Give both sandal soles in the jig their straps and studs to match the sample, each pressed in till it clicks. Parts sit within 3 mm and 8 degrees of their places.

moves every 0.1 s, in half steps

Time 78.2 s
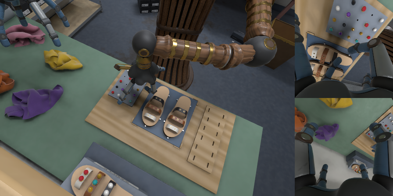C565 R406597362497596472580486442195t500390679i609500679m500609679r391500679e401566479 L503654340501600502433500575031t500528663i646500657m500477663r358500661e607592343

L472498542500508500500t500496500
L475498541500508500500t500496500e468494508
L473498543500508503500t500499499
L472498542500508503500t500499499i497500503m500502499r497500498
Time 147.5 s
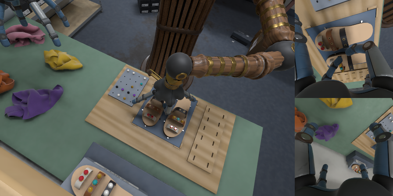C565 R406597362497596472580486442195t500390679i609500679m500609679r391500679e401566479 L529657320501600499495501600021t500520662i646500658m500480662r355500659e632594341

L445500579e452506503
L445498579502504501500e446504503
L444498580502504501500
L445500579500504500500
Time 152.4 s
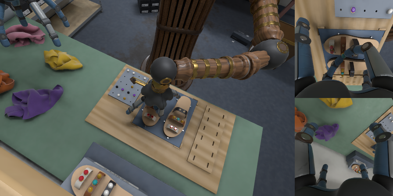C565 R406597362497596472580486442195t500390679i609500679m500609679r391500679e401566479 L518658314500600501467499594012t500516662i630500670m500484662r370500670e619594342

L504502498i500500499r501500500
L503504502
L503504502i497500501
hold
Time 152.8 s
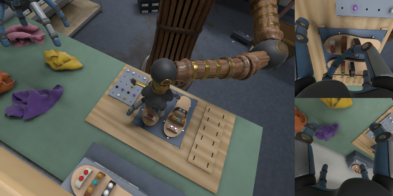C565 R406597362497596472580486442195t500390679i609500679m500609679r391500679e401566479 L518659314501600500466500594012t500516662i630500669m500484662r372500670e619594342

hold
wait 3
L502502501
L502506501
L503508502
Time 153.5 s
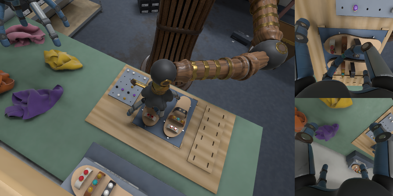C565 R406597362497596472580486442195t500390679i609500679m500609679r391500679e401566479 L518659314501600500466500594012t500516662i628500670m500484662r371500670e619595342

L503510502
L503510502
L502508501
L502508501
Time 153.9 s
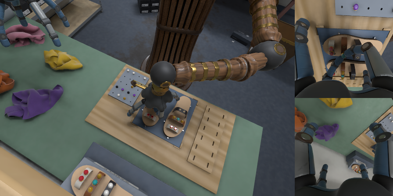C565 R406597362497596472580486442195t500390679i609500679m500609679r391500679e401566479 L518662314501600500466500594012t500516662i628500670m500484662r371500670e619596342

L502508501
L503508502
L503506502
L502506501m499503498
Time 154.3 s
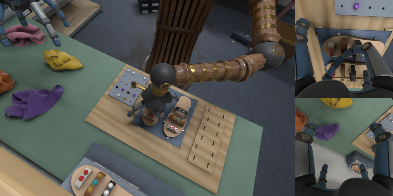C565 R406597362497596472580486442195t500390679i609500679m500609679r391500679e401566479 L518664314501600500467500594012t500516662i628500670m500484662r371500670e619597342

L502506501
L503506502
L503506502
L502504501
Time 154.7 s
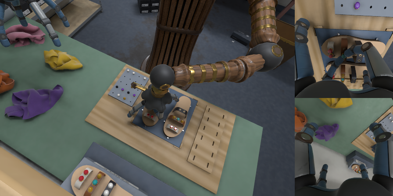C565 R406597362497596472580486442195t500390679i609500679m500609679r391500679e401566479 L519666314501600500467500594011t500515662i628500670m499485661r371500670e619598342

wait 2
L502500501m500501500
L502498501t500499500
L502496501t500501500m500499500
Lt500502500
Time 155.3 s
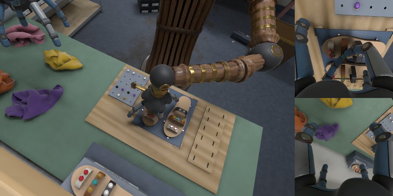C565 R406597362497596472580486442195t500390679i609500679m500609679r391500679e401566479 L518666314501600500467500594013t500516662i628500670m499484662r371500670e619598342

L503494502m500499500
L503488502t500499500
L502482501t500502500m500497500
L500480503t500503500i508500495r492500495
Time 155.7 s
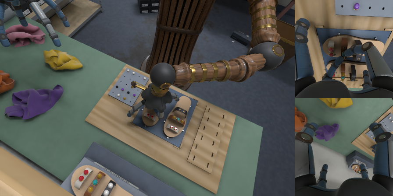C565 R406597362497596472580486442195t500390679i609500679m500609679r391500679e401566479 L518663314500600500467500594016t500518662i628500670m499482662r371500670e619597342

L499486504t500503501i513500492m501497501r489500493
L492494507500498500500t500502501i514500491m501498501r487500491e484492500
L477498513500496500500i509500493r490500493e472494503
L461498520500494500500i504500496r494500495e457496506
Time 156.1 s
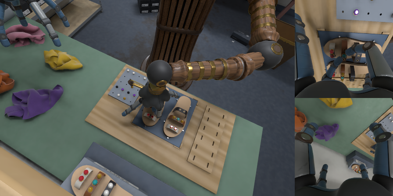C565 R406597362497596472580486442195t500390679i609500679m500609679r391500679e401566479 L514662316500600500465500594020t500520663i642500661m500480663r356500660e616596342

L442498531500492500500i504500496m500499500r497500497e440500511
L428498535500492500500r498500498e426498515
L423498538499490502500i503500497r495500496e419496518
L420496539499490502500i503500497r497500497e418494522
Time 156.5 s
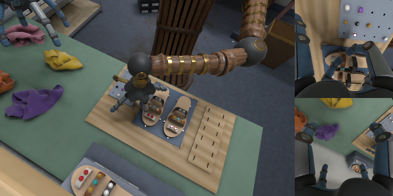C565 R405597362497596472580486442195t500390679i609500679m500609679r391500679e401566479 L498662323501600501458500591021t500520663i641500662m500479663r355500659e602595345

L422498540499490502500r497500497e416492525
L426500538499490502500i503500497r499500499
L438504533499492502500i503500497
L453512524499494502500i506500494
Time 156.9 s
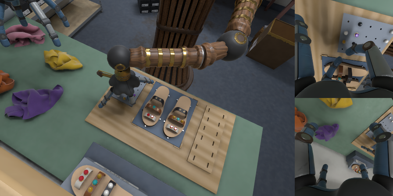C565 R405597362497596472580486442195t500390679i609500679m500609679r391500679e401566479 L482663330501600501452500587021t500520663i639500664m500479663r354500657e586594351

L473520514
L488528508
L499528504
L502524504
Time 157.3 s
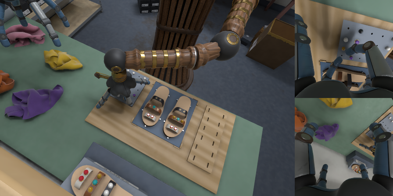C565 R406597362497596472580486442195t500390679i609500679m500609679r391500679e401566479 L480669332501600500451500587021t500520663i640500663m500479663r354500657e582597353

L502516501
L502506501
L503500502
hold
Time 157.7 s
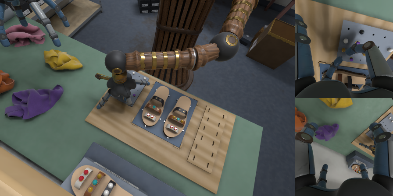C565 R406597362497596472580486442195t500390679i609500679m500609679r391500679e401566479 L479671332500600500451500587021t500520663i640500663m500479663r354500657e582598354

hold
hold
L502508501
L502518501
L502526501i506500495e489506507
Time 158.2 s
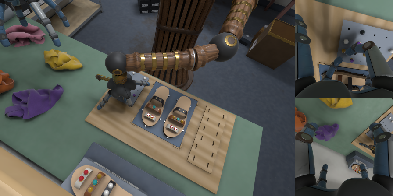C565 R406597362497596472580486442195t500390679i609500679m500609679r391500679e401566479 L479673332500600500451500587021t500520663i640500663m500479663r354500657e582600354

L502526501
L502522501i503500497
L503516502t500497500i502500498m500502500
L503510502t500495500m500505500
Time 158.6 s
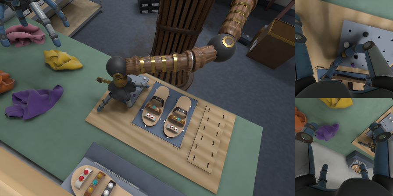C565 R406597362497596472580486442195t500390679i609500679m500609679r391500679e401566479 L479679332501600500451500587021t500520663i644500659m500480663r354500657e581601355

Li502500498
Lt500496501m500504501
Lt500496501m500504501
Lt500500499m500501500r501500501
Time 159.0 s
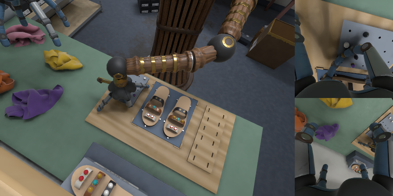C565 R406597362497596472580486442195t500390679i609500679m500609679r391500679e401566479 L479679332500600500451500587010t500514663i646500658m500484663r354500657e581601355

Lt500501499i498500502m500500499r503500502
Li496500503r504500503
Li496500504r503500503
Lt500499500i496500503m500501500r502500502
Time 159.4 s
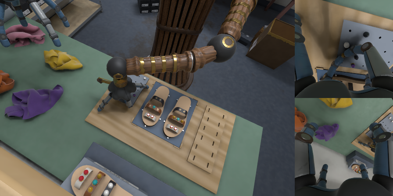C565 R406597362497596472580486442195t500390679i609500679m500609679r391500679e401566479 L479679331500600500451500587011t500515662i643500660m500484662r357500660e581602355

L502490501i494500505m500502499r506500505
L502474501r505500504
L503452502t500498499i493500505m500503498r506500505
L506438502500502500500i494500504r506500504
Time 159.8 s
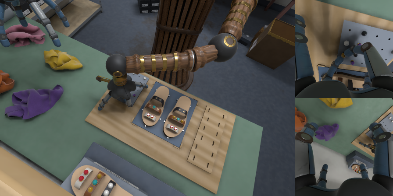C565 R406597362497596472580486442195t500390679i609500679m500609679r391500679e401566479 L479674331500600500451500587011t500515662i637500665m500485662r362500665e582600354

L508430499500510500500i494500504r504500503e496462492
L514430496500522500500i495500503r501500501e503460490
L525436492500530500500r503500501e513468487
L533444488500534500500r501500501e520472485
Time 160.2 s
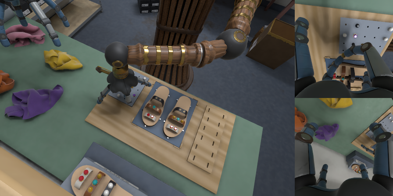C565 R406597362497596472580486442195t500390679i609500679m500609679r391500679e401566479 L482659330500600500465500594010t500515662i630500669m500485662r366500668e585592351

L540464486501538498500
L544486484501538498500r502500501
L545498482501538498500r498500498
L545498482500536500500
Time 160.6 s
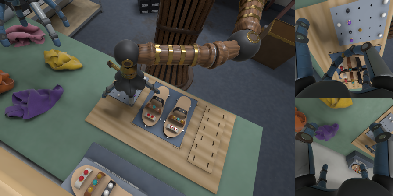C565 R406597362497596472580486442195t500390679i609500679m500609679r391500679e401566479 L491655326500600500494500600010t500515662i629500670m500485662r369500669e594590347

L545498482500536500500r501500500
L545498482501538498500e533494491
L545498482501538498500m500502499r505500503e530492491
L545498482500536500500e533496491
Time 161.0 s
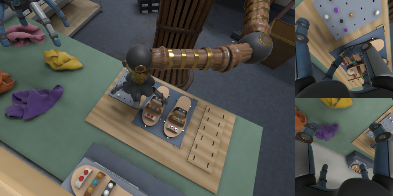C565 R406597362497596472580486442195t500390679i609500679m500609679r391500679e401566479 L501654322500600500523500597010t500515662i629500670m500485662r369500669e603589344

L545500482500536500500
L544498484500536500500
L545498482501536498500
L545498482501538498500
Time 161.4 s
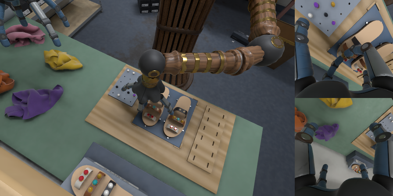C565 R406597362497596472580486442195t500390679i609500679m500609679r391500679e401566479 L510655318500600500549500587010t500515662i629500670m500484662r371500670e612589342

L542498482500538500500
L542498482500536500500e529496495
L541498484500536500500e529490495
L537498486500536500500
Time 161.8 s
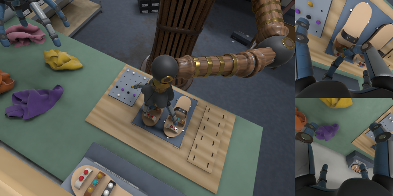C565 R406597362497596472580486442195t500390679i609500679m500609679r391500679e401566479 L519655313500600500573500569010t500515662i629500670m500484662r371500670e620589341

L529500490501530498500
L518504497501524498500
L510510497500514500500
L504512501
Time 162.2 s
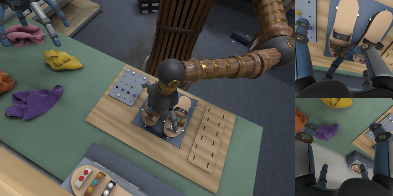C565 R406597362497596472580486442195t500390679i609500679m500609679r391500679e401566479 L523656312500600500584500554010t500515662i629500670m500484662r371500670e624589340

L503510502498500499500
L503508502
L502506501
hold
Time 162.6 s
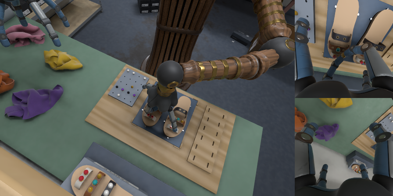C565 R406597362497596472580486442195t500390679i609500679m500609679r391500679e401566479 L523658312501600500584500554010t500515662i629500670m500484662r371500670e624590341

hold
L503498502499502502500
hold
hold
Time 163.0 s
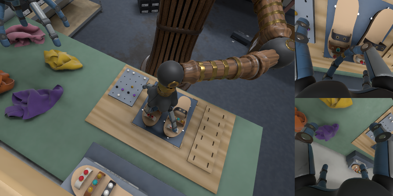C565 R406597362497596472580486442195t500390679i609500679m500609679r391500679e401566479 L523659312500600499585500553010t500515662i629500670m500484662r371500670e624590341

hold
L502502501
L502506501
L503510502
